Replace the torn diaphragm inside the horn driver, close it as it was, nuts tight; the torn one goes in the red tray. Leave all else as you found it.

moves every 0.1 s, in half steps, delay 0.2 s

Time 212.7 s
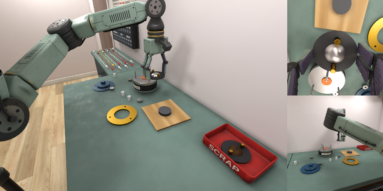C532 R514559397500600500414500449081e425517402

R464500601
R466502595
R472510578
R479520558
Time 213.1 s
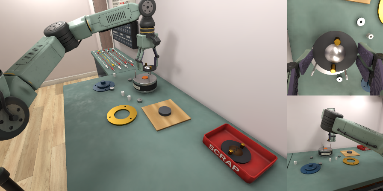C532 R505559422500600499414500449081e420520404

R490532529
R498542511
R501548503
R500548500
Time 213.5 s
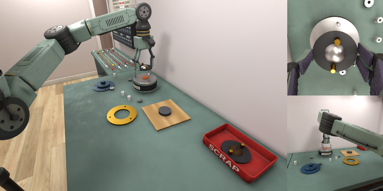C532 R501564432500600500414500449081e417523406

R500544500
R500538500
R500524500
R500508500
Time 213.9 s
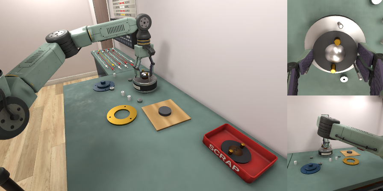C532 R501573433500600500414500449081e416527407

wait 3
R500500500
R500502500
R500506500
R500508500
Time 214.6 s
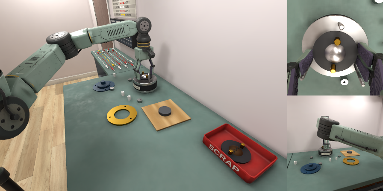C532 R501576433500600500414500449081e415529408

R500508500
R500506500
R500508500
R500508500
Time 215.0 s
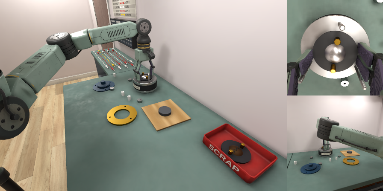C532 R501578433500600500414500449081e415529408

R500500500
hold
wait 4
R500500500500500500510
hold
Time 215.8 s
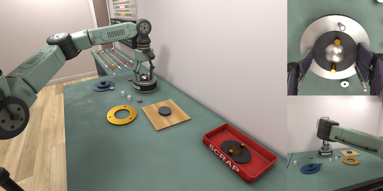C532 R501578433500600500414500449081e415530408

hold
hold
hold
hold
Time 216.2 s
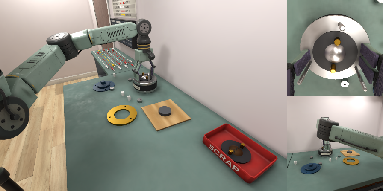C532 R501578433500600500414500449091e415530408

R500476500
R500452500
R500436500
R499434497500498500460
R497436491500494500460
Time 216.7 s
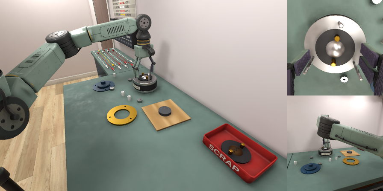C532 R501572433500600500414500449091e416527407

R494442477500490500460
R487464455500480500460
R479486431500468500465
R473498410500454500500
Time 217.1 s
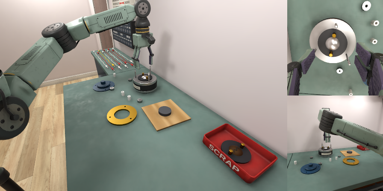C532 R500559429500600500417500444072e416521405

R471498395499444502500
R469500391497438501500
R468502390497432501500e463488495
R468502390497428501500e469494496
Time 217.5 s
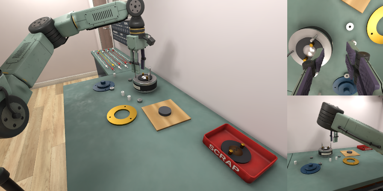C532 R495558410500600501441501419041e407516404

R469502391497428501500e481502500
R471508392498430499500e488510504
R469518391498430499500e492510504
R471538402497436501500e500514507
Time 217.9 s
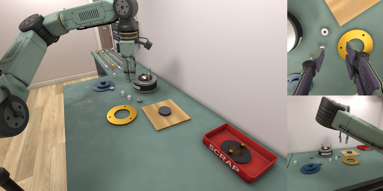C532 R488558386500600501489501401041e400513402

R475558414497442501500e506520509
R482580433497450501500e512542518
R488590453499462502500e516554523
R493580474497478501500e512546518
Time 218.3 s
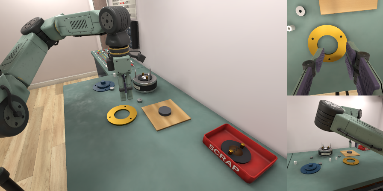C532 R482568367500600501534501406041e400516404

R497554491e503528509
R499528497
hold
R500500500
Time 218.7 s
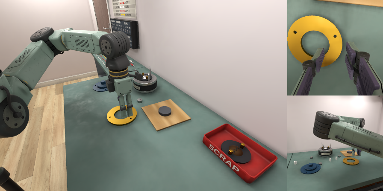C532 R480582362500600500547500411041e402524407

hold
hold
hold
R500514500
R500528500
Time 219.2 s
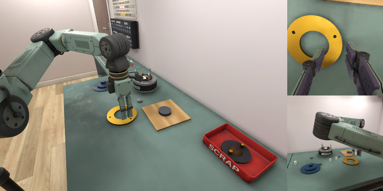C532 R480583362500600500546500411041e402525407

R500534500
R500534500
R500532500
R500526500
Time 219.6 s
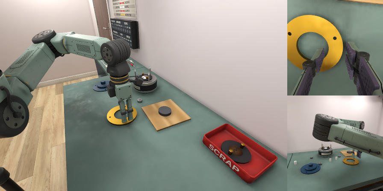C532 R480587362500600500546500411041e402527408

R500516500
hold
hold
R500500500500500500479
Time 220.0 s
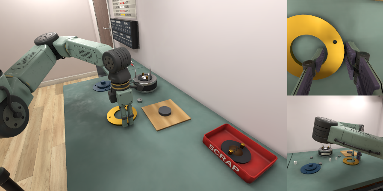C532 R480593362500600500546500411041e403529409

hold
hold
hold
hold
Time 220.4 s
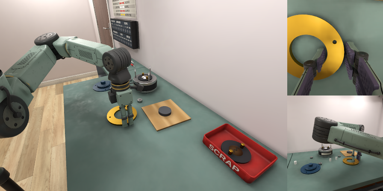C532 R480593362500600500546500411035e403529409

hold
hold
hold
R500474500
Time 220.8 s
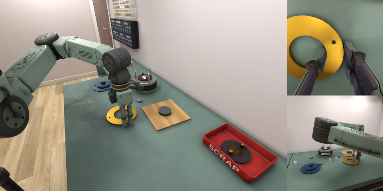C532 R480593362500600500546500411031e403529409

R502448501
R502420504
R503402509502498501500
R509394523502488501500
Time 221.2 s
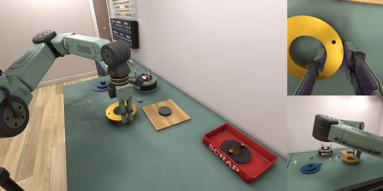C532 R481586362500600499546499411031e402527408

R515400539502476501500
R525420560500462500500e500466486
R531440576500452500500
R537464589500446500500
